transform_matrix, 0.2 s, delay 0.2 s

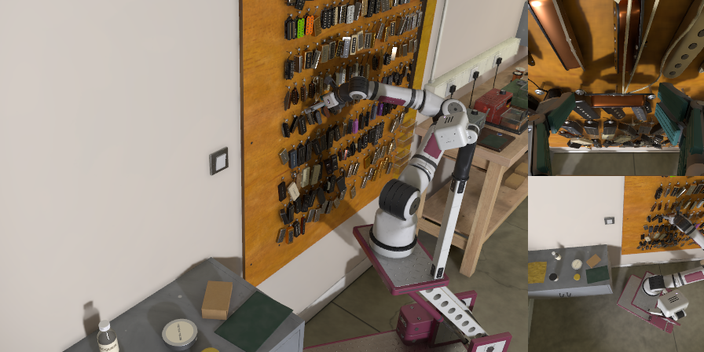R 296 -518 490, 39 -72 -57, -84 -53 9, 99. Camera 990 1332 1381, -21 -82 -53, -97 25 1
matrix: 0.367 -0.845 0.390 0.296 -0.446 -0.527 -0.723 -0.518 0.816 0.091 -0.570 0.490; gripper: 0.099

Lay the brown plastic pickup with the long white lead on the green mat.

matrix: 0.367 -0.841 0.398 0.295 -0.437 -0.534 -0.724 -0.518 0.821 0.092 -0.563 0.489; gripper: 0.071
